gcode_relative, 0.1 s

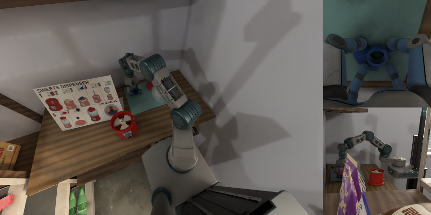R 670 98 34, 0 0 -100, 72 70 0, 62, tips 0 -41 158, 40 0 157, 0 41 157, -40 0 157. Base. Camera 6 135 707, 51 -22 -83, -39 -92 0

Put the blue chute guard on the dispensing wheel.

G91 G1 X0.0 Y0.0 Z0.0 A0.0 B0.0 C0.0 S62.8
